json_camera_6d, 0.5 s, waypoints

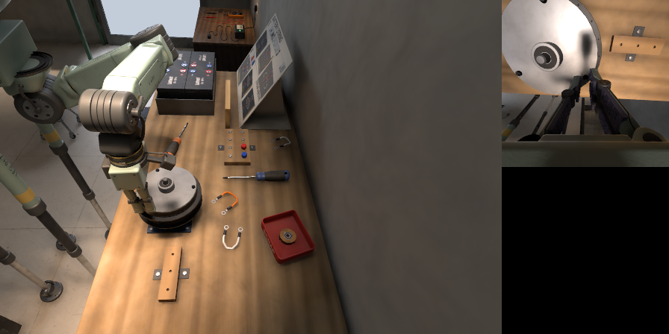R -240 79 615, -6 68 73, 12 73 -67, 14. Camera 636, 7 -68 -73
{"arm": {"position": [-0.240, 0.079, 0.615], "rotation": [0.991, -0.044, 0.128, 0.119, 0.731, -0.672], "gripper": 0.014}}

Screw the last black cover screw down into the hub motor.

{"arm": {"position": [-0.235, 0.083, 0.612], "rotation": [0.274, -0.692, 0.669, 0.960, 0.244, -0.141], "gripper": 0.014}}
